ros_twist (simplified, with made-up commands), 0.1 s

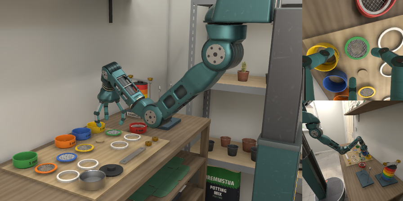R 593 -109 74, 0 0 -100, -73 68 0, 91, tips 0 -54 152, 46 27 153, -47 27 153. Base. Camera -184 979 509, 45 -86 -25, -88 -47 2

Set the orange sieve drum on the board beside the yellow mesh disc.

twist: {linear: {x: 0.071, y: 0.165, z: 0.006}, angular: {x: 0.03, y: 0.02, z: 0.23}}
gripper: {position: 0.091}
thumb: {thumb_x: 0.000, thumb_y: 0.000, thumb_z: 0.000}
index: {index_x: 0.000, index_y: 0.000, index_z: 0.000}
middle: {middle_x: 0.000, middle_y: 0.000, middle_z: 0.000}
cmd_vel: {linear: {x: 0.000, y: 0.000}, angular: {z: 0.00}}
